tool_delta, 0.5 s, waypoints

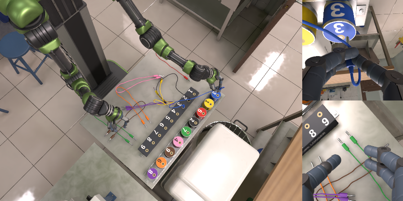R -165 1185 261, 17 91 -38, -96 7 -26, 35, tips 0 -27 146, 12 26 146, -12 26 146. L 433 1241 526, 54 78 -32, 67 -17 72, 0, tips 0 7 143, 12 0 143, -12 -15 148. Base. Camera 1369, 1 94 33, 100 -1 0

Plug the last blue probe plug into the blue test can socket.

R500500500t500500500i500501500m500500500 L496486506500499502500t500493497i500501499m500513495 B500500500
